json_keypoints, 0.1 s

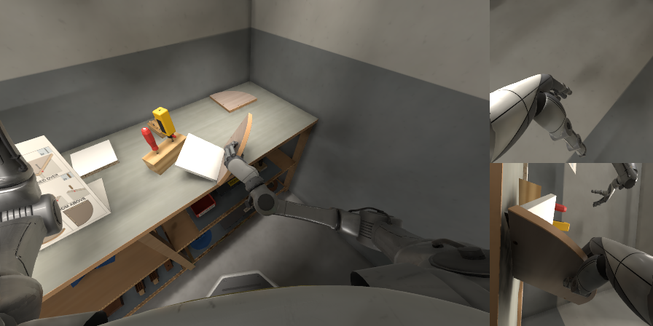R 578 -31 115, 98 -10 -14, 17 79 59, 12, tips 17 38 134, 23 65 135, 6 67 135, -11 68 131. L 643 498 471, 69 32 -65, -68 -2 -73, 104, tips 9 10 133, 25 -112 135, 7 -113 135, -11 -113 131. Base. Head -7 50. Camera 131 -8 585, 63 -8 -77, -12 -99 0
{"right": {"points": [460.0, -18.9, 132.5, 575.5, -43.7, 105.9, 580.8, -18.6, 124.6], "thumb": [16.5, 37.9, 133.5], "index": [22.7, 64.9, 134.6], "middle": [6.5, 66.8, 135.0], "ring": [-10.8, 68.1, 131.4]}, "left": {"points": [560.4, 459.4, 549.3, 600.6, 496.8, 425.9, 685.0, 499.7, 516.3], "thumb": [8.8, 9.9, 133.1], "index": [24.9, -112.4, 134.9], "middle": [6.5, -112.6, 135.3], "ring": [-11.4, -113.2, 131.3]}, "base": [0.0, 0.0, 0.000], "head": [-0.125, 0.879]}

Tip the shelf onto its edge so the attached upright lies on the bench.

{"right": {"points": [476.5, -39.9, 137.7, 592.5, -63.1, 114.7, 596.2, -46.9, 125.8], "thumb": [22.6, 82.6, 107.3], "index": [21.3, 39.0, 122.8], "middle": [5.7, 53.6, 129.5], "ring": [-10.8, 59.0, 128.2]}, "left": {"points": [560.6, 458.5, 549.4, 600.7, 496.0, 426.1, 685.1, 498.8, 516.5], "middle": [6.5, -112.5, 135.3]}, "base": [0.0, 0.0, -0.001], "head": [-0.127, 0.879]}
